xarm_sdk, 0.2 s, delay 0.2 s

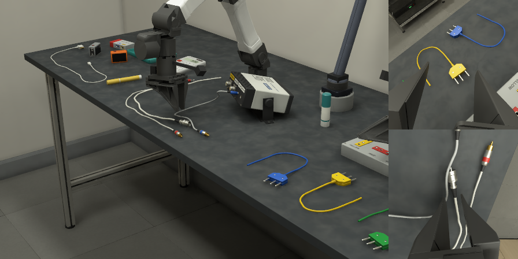R 445 -184 852, 10 12 -99, 93 35 13, 25. L 292 361 916, 74 -42 -53, -65 -64 -40, 75. Camera 1372 1274 1544, -51 -76 -40, -82 57 -3
right.set_servo_cartesian([445.0, -183.5, 852.4, 172.2, -4.4, 111.5])
right.set_gripper_position(278)
left.set_servo_cartesian([292.0, 360.6, 916.0, -142.6, -48.4, -75.1])
left.set_gripper_position(850)

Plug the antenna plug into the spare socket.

right.set_servo_cartesian([448.1, -184.7, 845.1, 173.3, -4.7, 110.0])
right.set_gripper_position(232)
left.set_servo_cartesian([291.9, 360.5, 916.0, -142.6, -48.4, -75.1])
